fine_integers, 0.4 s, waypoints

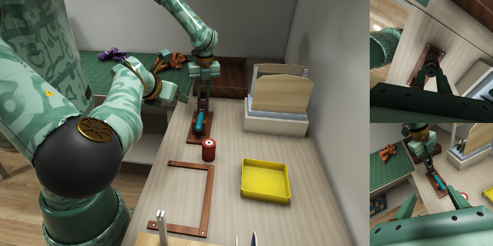R 385 -25 219, 47 63 -62, 80 -60 0, 75. L 520 156 117, 0 -1 -100, 100 -5 0, 24. Base. Camera 333 -662 580, 11 80 -58, 99 -15 -2
38541,-2468,21906,-22559,-11258,-10962,7500,51972,15620,11745,22699,21628,-15,2403,0,0,0

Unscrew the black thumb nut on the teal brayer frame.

38531,-2496,21936,-22556,-11259,-10966,7500,51939,15635,11805,22727,21604,4,3903,5,-2,-1
